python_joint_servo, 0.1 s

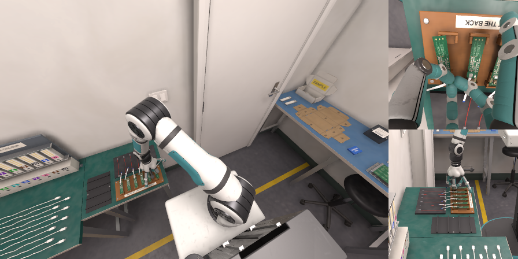R joints -33 51 107 1 21 -6, 467 269 833, 0 0 -100, 78 63 0, 1, tips 0 -11 132, 99 -32 140, 6 3 135, -6 4 135, -98 -32 141. Torso joints 790. Base. Camera 13 158 1731, 58 -26 -77, -40 -92 0
arm.servo_j([-0.580, 0.895, 1.870, 0.012, 0.372, -0.110])
arm.gripper.move(0.001)
arm.move_thumb(0.000, -0.011, 0.132)
arm.move_index(0.099, -0.032, 0.140)
arm.move_middle(0.006, 0.003, 0.135)
arm.move_ring(-0.006, 0.004, 0.135)
arm.move_little(-0.098, -0.032, 0.141)
torso.move(0.790)
base.move(0.000, 0.000, 0.000)

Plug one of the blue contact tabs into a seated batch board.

arm.servo_j([-0.574, 0.863, 1.878, 0.012, 0.396, -0.116])
arm.gripper.move(0.000)
arm.move_thumb(0.000, -0.009, 0.131)
arm.move_index(0.101, -0.033, 0.139)
arm.move_middle(0.000, 0.001, 0.132)
arm.move_ring(-0.002, 0.002, 0.132)
arm.move_little(-0.100, -0.032, 0.139)
